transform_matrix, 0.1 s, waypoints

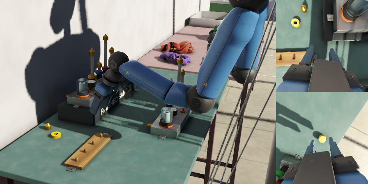R 269 -498 59, 8 -12 -99, -81 -59 1, 46. L 590 151 97, 41 -9 -91, -20 -98 1, 52. Base. Camera 13 1326 655, 31 -88 -35, -94 -34 3
right matrix: 0.581 -0.810 0.078 0.269 -0.802 -0.586 -0.117 -0.498 0.140 0.005 -0.990 0.059; gripper: 0.046
left matrix: 0.890 -0.204 0.409 0.590 -0.183 -0.979 -0.091 0.151 0.419 0.006 -0.908 0.097; gripper: 0.052
base: 0.000 0.000 0.000

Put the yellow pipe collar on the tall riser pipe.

right matrix: 0.581 -0.810 0.081 0.267 -0.802 -0.587 -0.112 -0.500 0.138 0.001 -0.990 0.058
left matrix: 0.887 -0.212 0.411 0.588 -0.192 -0.977 -0.090 0.147 0.420 0.001 -0.907 0.098
base: 0.003 0.004 0.001
